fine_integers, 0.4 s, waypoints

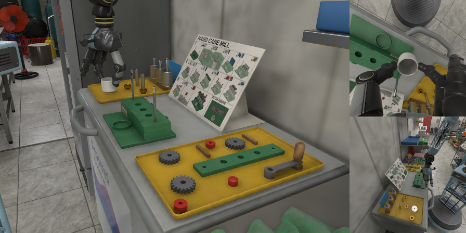R 378 -280 1015, 1 4 -100, 39 92 4, 48, tips 0 -37 175, 30 109 170, 0 35 178, -30 108 170. Base. Camera -493 -784 1286, 88 26 -39, 29 -96 0
37833,-28017,101507,6166,30726,600,4831,0,-3710,17545,3034,10871,16982,0,3450,17765,-3034,10832,17011,0,0,0

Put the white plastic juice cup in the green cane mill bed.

31697,-34350,100335,9556,29840,577,3402,0,-2352,17255,3034,10917,16971,0,1352,17235,-3034,10893,16948,46,-1,-1
